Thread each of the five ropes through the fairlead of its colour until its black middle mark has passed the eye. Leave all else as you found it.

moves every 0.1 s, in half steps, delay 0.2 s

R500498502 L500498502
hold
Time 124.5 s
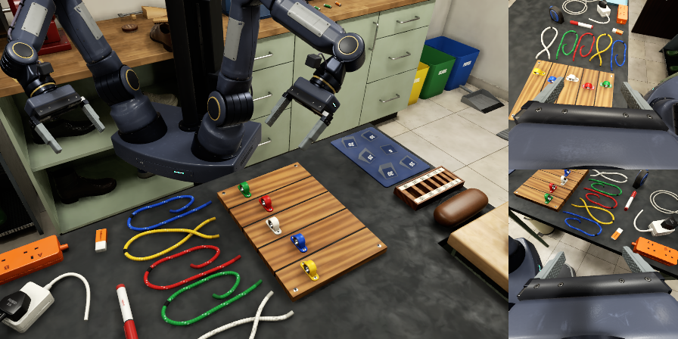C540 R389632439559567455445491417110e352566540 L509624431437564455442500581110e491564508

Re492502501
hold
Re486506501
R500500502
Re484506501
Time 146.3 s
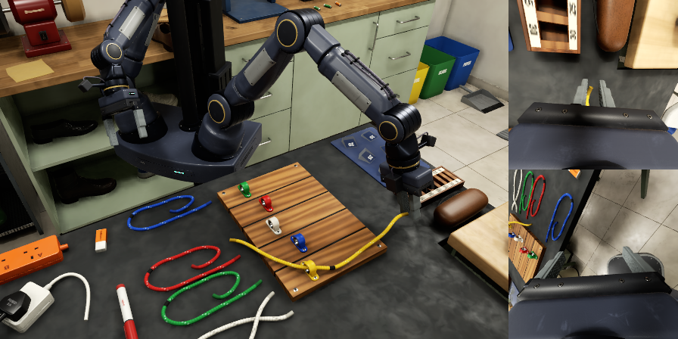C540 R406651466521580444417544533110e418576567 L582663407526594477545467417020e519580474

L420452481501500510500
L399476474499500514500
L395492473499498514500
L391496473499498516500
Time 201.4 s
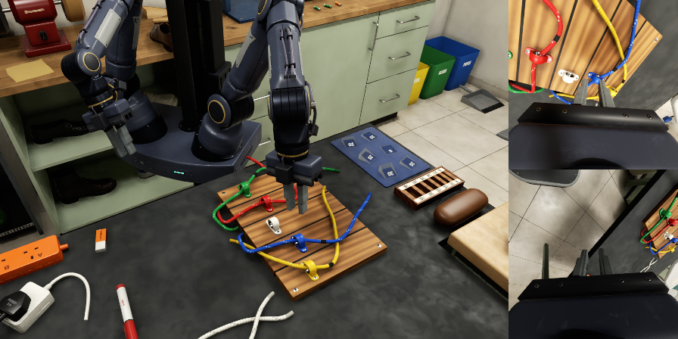C540 R412648447533591475591462482019e407566533 L514651396509597479579480442020e508571486

L455502401491484513500
L453506402491482513500
L456520407491482513500
L458538411493484513500
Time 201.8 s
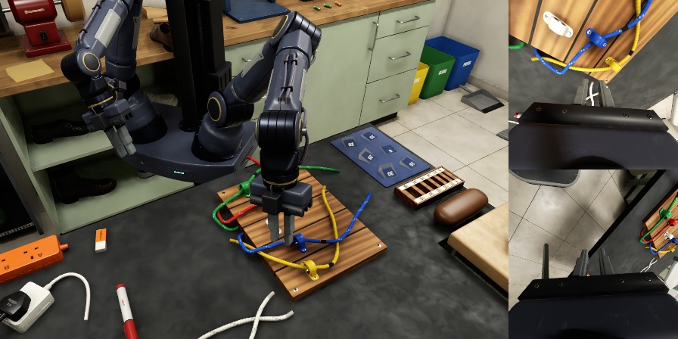C540 R412648447533591475591462482019e407566533 L505651377504597476586485451020e516582468

L465548425493488511500
L473546444493490509500
L483534465495492506500e499532470
L493516487e503518486
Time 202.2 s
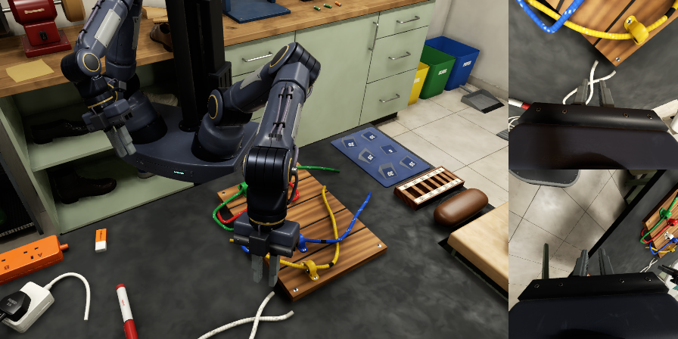C540 R412648447533591475591462482019e407566533 L497658358498596472592491462020e515593451

L498504496e504508496
hold
hold
hold
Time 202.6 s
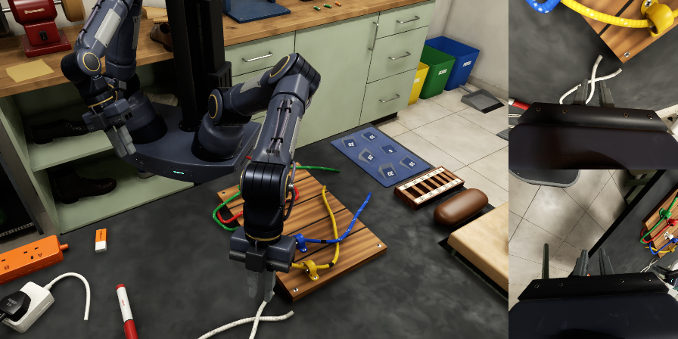C540 R412648447533591475591462482019e407566533 L495663353496595470593493465020e514597447

L497510494496498500496
L497522486
L497530488496498502500
L499528492
L500524500
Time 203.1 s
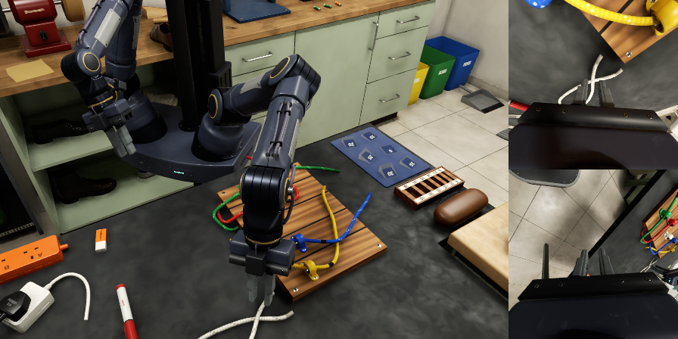C540 R412648447533591475591462482019e407566533 L494665352496595468594492466020e514598446

L498520502
L498510502
L498504502
hold
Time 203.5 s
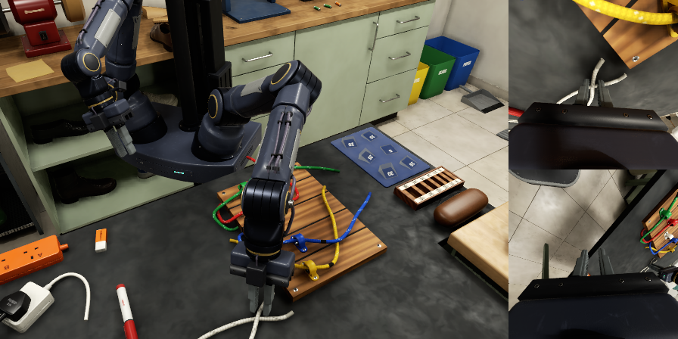C540 R412648447533591475591462482019e407566533 L494671351495594467594493467016e515600445

hold
hold
L500498502500500500484
hold
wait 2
